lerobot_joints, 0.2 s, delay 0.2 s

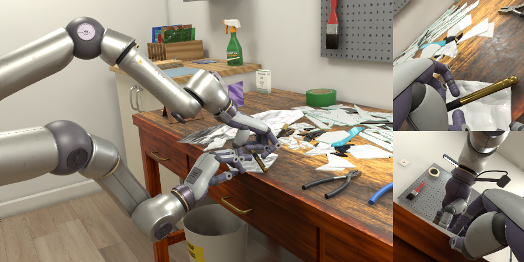R joints -35 102 56 7 -78 -21, 672 243 1, 87 39 -31, 29 13 95, 0, tips 17 46 136, 23 62 138, 5 62 138, -12 58 133. L joints 7 60 77 -94 14 79, 747 286 -4, 4 1 -100, -99 -11 -4, 4, tips 17 -31 113, 25 -69 114, 5 -34 90, -11 -29 82. Camera 425 -696 392, 16 95 -28, 98 -19 -8
{"right_j1.pos": -35.1, "right_j2.pos": 102.4, "right_j3.pos": 55.6, "right_j4.pos": 6.6, "right_j5.pos": -78.0, "right_j6.pos": -21.1, "right_grip.pos": 0, "right_thumb_x.pos": 16.6, "right_thumb_y.pos": 46.1, "right_thumb_z.pos": 135.8, "right_index_x.pos": 23.4, "right_index_y.pos": 61.8, "right_index_z.pos": 137.5, "right_middle_x.pos": 5.5, "right_middle_y.pos": 62.4, "right_middle_z.pos": 137.5, "right_ring_x.pos": -12.4, "right_ring_y.pos": 57.6, "right_ring_z.pos": 133.4, "left_j1.pos": 7.5, "left_j2.pos": 60.1, "left_j3.pos": 77.2, "left_j4.pos": -93.6, "left_j5.pos": 14.3, "left_j6.pos": 79.2, "left_grip.pos": 4, "left_thumb_x.pos": 17.4, "left_thumb_y.pos": -31.1, "left_thumb_z.pos": 113.1, "left_index_x.pos": 24.7, "left_index_y.pos": -69.0, "left_index_z.pos": 114.3, "left_middle_x.pos": 5.5, "left_middle_y.pos": -34.4, "left_middle_z.pos": 89.8, "left_ring_x.pos": -10.9, "left_ring_y.pos": -28.9, "left_ring_z.pos": 82.2}

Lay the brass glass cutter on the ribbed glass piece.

{"right_j1.pos": -35.1, "right_j2.pos": 102.3, "right_j3.pos": 55.6, "right_j4.pos": 6.6, "right_j5.pos": -77.8, "right_j6.pos": -21.1, "right_grip.pos": 0, "right_thumb_x.pos": 17.6, "right_thumb_y.pos": 60.2, "right_thumb_z.pos": 130.4, "right_index_x.pos": 22.5, "right_index_y.pos": 53.0, "right_index_z.pos": 134.4, "right_middle_x.pos": 5.5, "right_middle_y.pos": 58.2, "right_middle_z.pos": 135.2, "right_ring_x.pos": -12.4, "right_ring_y.pos": 57.5, "right_ring_z.pos": 133.4, "left_j1.pos": 6.5, "left_j2.pos": 58.3, "left_j3.pos": 78.0, "left_j4.pos": -89.2, "left_j5.pos": 15.0, "left_j6.pos": 75.4, "left_grip.pos": 3, "left_thumb_x.pos": 17.5, "left_thumb_y.pos": -33.0, "left_thumb_z.pos": 112.9, "left_index_x.pos": 24.2, "left_index_y.pos": -69.3, "left_index_z.pos": 114.3, "left_middle_x.pos": 5.5, "left_middle_y.pos": -36.0, "left_middle_z.pos": 97.5, "left_ring_x.pos": -10.9, "left_ring_y.pos": -30.3, "left_ring_z.pos": 87.3}
